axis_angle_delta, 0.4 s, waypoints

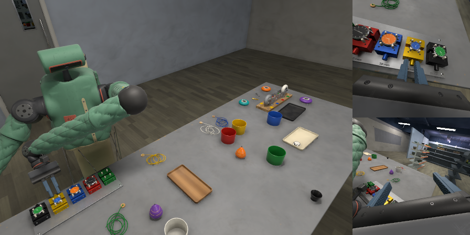R 623 -314 295, 68 73 -7, 68 -59 44, 110. L 589 -146 30, 73 21 -66, 28 -96 1, 17. Base. Camera 1350 105 768, -78 32 -54, 41 91 -4

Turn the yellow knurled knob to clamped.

right position: 0.0 0.1 0.0; rotation: -1.00 0.06 0.07 0.1
left position: 0.3 -0.7 -0.7; rotation: 0.78 0.49 0.40 0.2; gripper: 1.6
base: 0.0 0.0 0.0
